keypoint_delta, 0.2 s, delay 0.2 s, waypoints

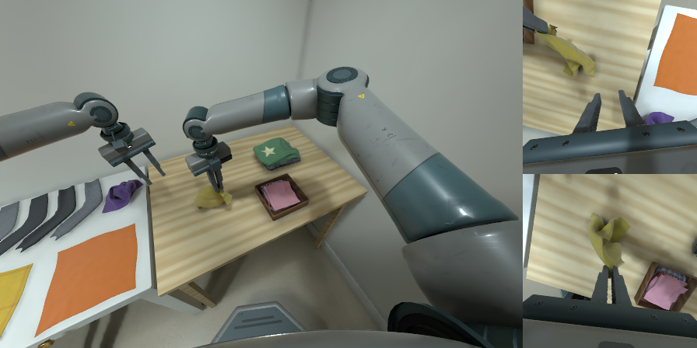R -157 498 401, 0 100 0, 79 0 62, 8. L -381 463 421, 10 99 5, -69 10 -72, 40. Base. Camera 658, 0 73 68, 100 0 0

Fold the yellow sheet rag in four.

R529531463503501504495501498 L524517524497501502499501500 B500500500
